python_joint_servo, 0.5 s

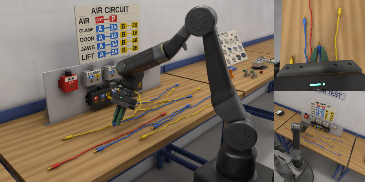R joints -28 30 86 33 57 -85, 476 281 52, -6 49 -87, 99 12 0, 12. Torso joints 353. Base. Camera -362 846 555, 73 -59 -34, -64 -77 -1
arm.servo_j([-0.496, 0.524, 1.500, 0.583, 0.997, -1.485])
arm.gripper.move(0.012)
torso.move(0.353)
base.move(0.000, 0.000, 0.000)

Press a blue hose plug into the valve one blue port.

arm.servo_j([-0.459, 0.472, 1.517, 0.469, 0.794, -0.973])
arm.gripper.move(0.000)
